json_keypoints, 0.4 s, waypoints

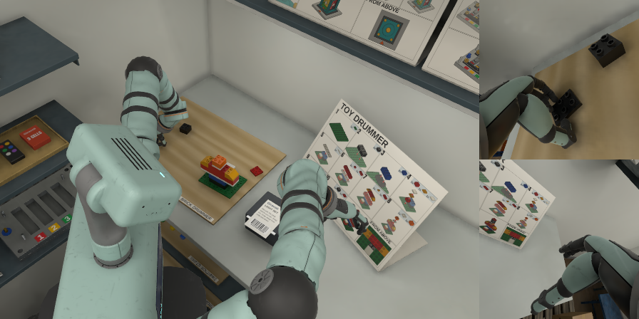R 461 87 326, 0 0 -100, 100 0 0, 81, tips 13 -10 103, 18 89 104, 3 90 105. L 10 700 6, 0 0 -100, 99 -16 0, 21, tips 13 -16 90, 14 -62 91, 5 -37 62. Base. Camera 194 -455 1140, 7 68 -73, 100 -9 1
{"right": {"points": [461.5, 86.8, 445.7, 410.8, 86.5, 325.9, 511.4, 86.6, 325.6], "thumb": [12.6, -10.3, 103.3], "index": [17.8, 89.0, 104.3], "middle": [3.4, 89.6, 105.3]}, "left": {"points": [9.9, 700.2, 125.8, 30.6, 696.5, 5.9, -10.0, 703.1, 5.8], "thumb": [13.1, -15.8, 90.4], "index": [13.6, -62.3, 91.0], "middle": [5.2, -36.8, 61.9]}, "base": [0.0, 0.0, 0.000]}

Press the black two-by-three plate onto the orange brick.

{"right": {"points": [461.5, 86.1, 445.7, 410.8, 85.8, 325.9, 511.4, 85.9, 325.6]}, "left": {"points": [9.5, 699.5, 125.0, 28.4, 696.2, 5.1, -8.5, 702.2, 4.9], "thumb": [13.7, -17.8, 89.6], "index": [14.1, -56.5, 90.4], "middle": [5.2, -36.8, 60.9]}, "base": [0.0, 0.0, -0.001]}
